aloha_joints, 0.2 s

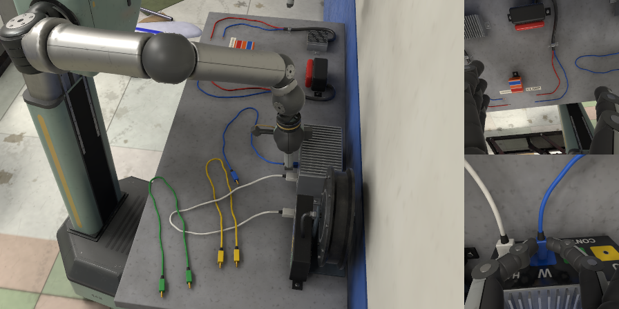R joints 104 8 -127 75 -53 20 56, 629 -46 902, 8 8 -99, -26 96 6, 5, tips 0 -12 143, 23 104 128, 0 11 146, -23 103 128. L joints -30 144 38 96 -79 43 -138, 518 327 1193, 0 0 -100, 0 -100 0, 126, tips 0 76 145, 23 -74 147, 0 -74 147, -23 -74 147. Torso joints 745. Base. Camera 797 -947 1899, -24 64 -73, 94 35 1
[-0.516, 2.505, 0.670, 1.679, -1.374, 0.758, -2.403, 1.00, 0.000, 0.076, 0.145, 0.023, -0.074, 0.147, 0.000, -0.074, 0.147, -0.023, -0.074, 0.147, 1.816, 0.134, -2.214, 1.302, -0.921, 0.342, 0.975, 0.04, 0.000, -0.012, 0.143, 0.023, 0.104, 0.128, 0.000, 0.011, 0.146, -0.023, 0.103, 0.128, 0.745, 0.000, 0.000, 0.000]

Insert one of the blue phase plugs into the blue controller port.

[-0.521, 2.509, 0.668, 1.672, -1.373, 0.760, -2.407, 1.00, 0.000, 0.076, 0.145, 0.023, -0.074, 0.147, 0.000, -0.074, 0.147, -0.023, -0.074, 0.147, 1.810, 0.118, -2.219, 1.260, -0.918, 0.353, 0.961, 0.00, 0.000, 0.025, 0.117, 0.023, 0.104, 0.128, 0.000, -0.041, 0.097, -0.023, 0.103, 0.128, 0.745, 0.000, 0.000, 0.000]
